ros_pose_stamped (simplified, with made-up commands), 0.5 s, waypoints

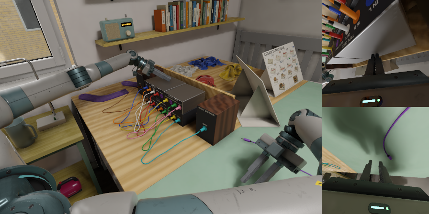R 534 -439 57, -55 37 -74, -55 -83 -1, 26. L 940 123 175, 44 -70 -56, 85 53 1, 3. Base. Camera 98 -420 595, 69 50 -53, 56 -83 -7
right_pose: {position: {x: 0.5344, y: -0.4386, z: 0.0569}, orientation: {x: -0.894, y: 0.270, z: 0.342, w: 0.106}}
right_gripper: {position: 0.0261}
left_pose: {position: {x: 0.9403, y: 0.1226, z: 0.1754}, orientation: {x: 0.432, y: 0.771, z: -0.225, w: 0.411}}
left_gripper: {position: 0.0032}
base: {forward: 0.0000, left: 0.0000, turn_left: 0.000}

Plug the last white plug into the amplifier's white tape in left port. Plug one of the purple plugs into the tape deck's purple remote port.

right_pose: {position: {x: 0.5179, y: -0.4765, z: 0.0558}, orientation: {x: -0.928, y: 0.095, z: 0.359, w: 0.036}}
left_pose: {position: {x: 0.9397, y: 0.1236, z: 0.1566}, orientation: {x: 0.434, y: 0.779, z: -0.219, w: 0.396}}
left_gripper: {position: 0.0066}
base: {forward: -0.0001, left: 0.0000, turn_left: 0.000}
